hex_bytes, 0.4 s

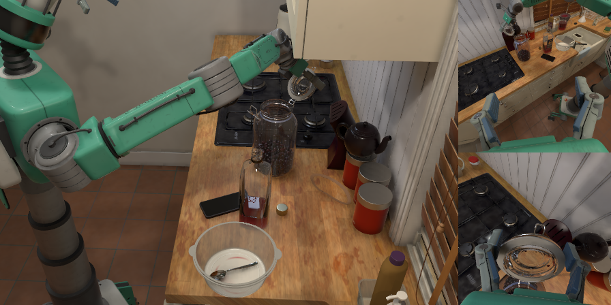R 251 698 1307, 59 71 38, 54 1 -84, 98. L -407 524 1469, 69 56 -46, -48 -12 -87, 116. Base. Camera 996, 0 60 80, 100 1 0

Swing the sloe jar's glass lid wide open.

80C7FD8557FC80E80A00B7FF7FB800800800800000800800800
